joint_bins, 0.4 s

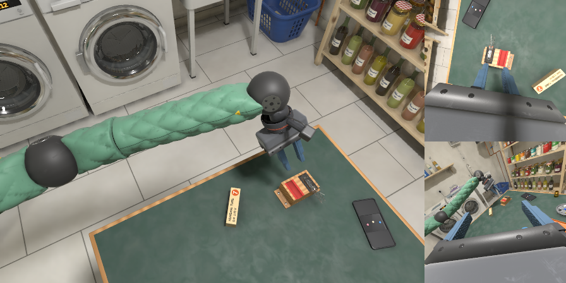R joints 51 76 -34 114 -62 32 -16, 766 -386 1057, 66 74 -17, 71 -68 -20, 110. L joints 79 9 -49 46 -109 85 -69, 1097 19 872, 19 -44 -88, -96 8 -25, 30. Torso joints 460. Camera 729 -186 1521, 30 46 -83, 84 -55 0

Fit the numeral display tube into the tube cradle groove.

128 128 128 128 128 128 129 255 132 113 124 99 126 116 113 70 128
